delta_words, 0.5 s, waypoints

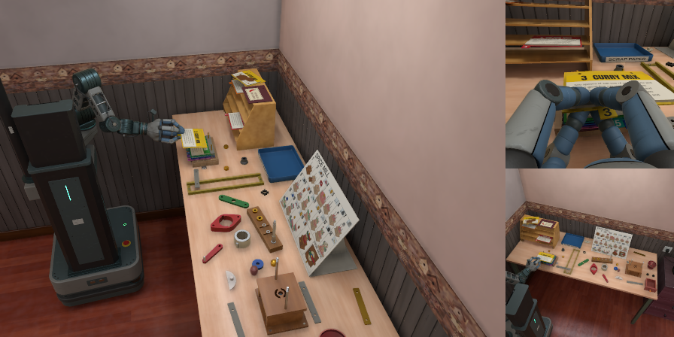R -334 1072 1671, 98 16 8, -5 67 -74, 6, tips 0 -12 157, 12 0 157, 0 13 157, -12 0 157. Base. Camera 1184, 1 61 79, 100 -1 0

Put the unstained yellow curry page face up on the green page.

R right 31 down 11 away 12 tipnear 1 tipright 1 close 6t500528481i461500468m500459466r540500465 B500500500
